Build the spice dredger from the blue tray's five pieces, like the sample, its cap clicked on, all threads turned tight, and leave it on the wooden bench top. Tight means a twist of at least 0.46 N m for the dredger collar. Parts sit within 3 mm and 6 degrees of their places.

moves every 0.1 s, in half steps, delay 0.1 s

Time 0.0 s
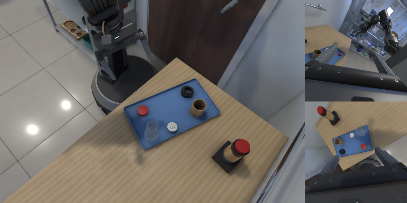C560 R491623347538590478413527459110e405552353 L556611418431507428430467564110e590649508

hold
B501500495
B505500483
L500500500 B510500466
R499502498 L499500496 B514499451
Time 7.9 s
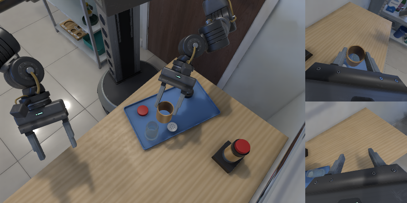C560 R445642289533564431409500458072e367604362 L514651325467558425409500541054e572639421

L473504486
L486502492
hold
hold
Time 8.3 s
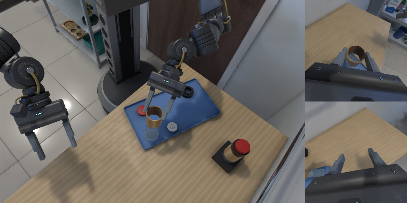C560 R445642289533564431409500458072e367604362 L509652322467558425409500541054e569638419

hold
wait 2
L501504498
L499508496
L497512495
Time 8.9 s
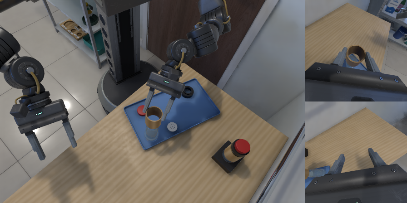C560 R445642289533564431409500458072e367604362 L509652322467557425409500541054e569638419

L497512495
L497512495
L497512495
L499514496
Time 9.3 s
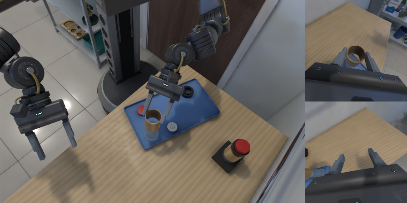C560 R445642289533564431409500458072e367604362 L508655321467557425409500541054e568639419

L501516498
L500528500
L499540502
L502560501
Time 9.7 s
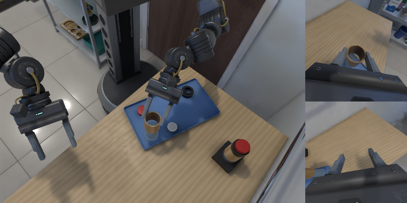C560 R445642289533564431409500458072e367604362 L508659320467558425409500541054e568640420

L502572501e496538522
L502574501
L499558502
L500540500
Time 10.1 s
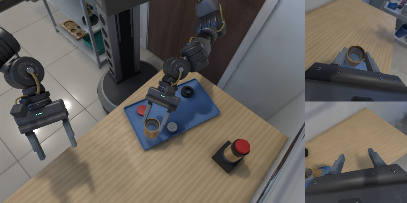C560 R445642289533564431409500458072e367604362 L508672320467558425409500541054e567646423

L500522500498500499520
L499510502
L499504502500500500500
L500500500
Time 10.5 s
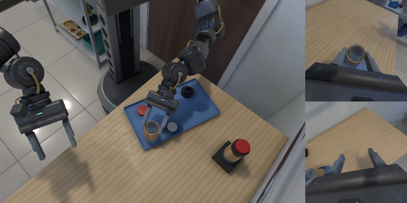C560 R445642289533564431409500458072e367604362 L508676320467557425409500541062e567649425

hold
hold
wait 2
L506496510500496500500
L513492522500490500500
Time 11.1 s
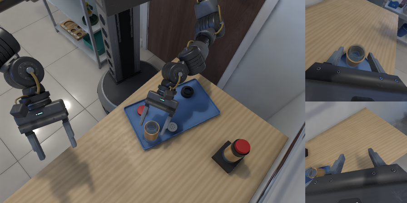C560 R445642289533564431409500458072e367604362 L508676320467557425409500541074e567649425

L527486547500482500500
L537482564500476500500
L548488569500470500500
L555498558500468500476e527540545
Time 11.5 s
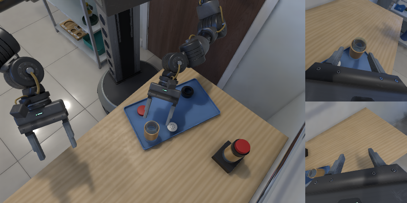C560 R445642289533564431409500458072e367604362 L513674330476557422404500529074e572653430

L561522533500468500500
L566540510500468500500
L557544495500474500500
L543534493500482500500
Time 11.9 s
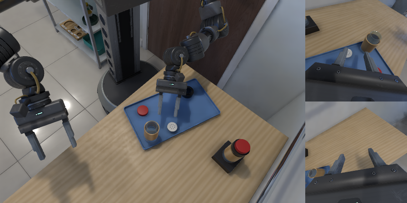C560 R445642289533564431409500458072e367604362 L526679335495557418400500506050e578659438

L526520497
L515510498500496500500
L506506500
hold
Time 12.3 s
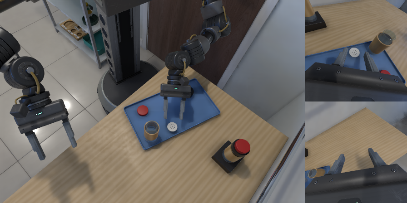C560 R445642289533564431409500458072e367604362 L530682335498557418400500502050e580659439

hold
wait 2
L500506492
L501516482
L502528471
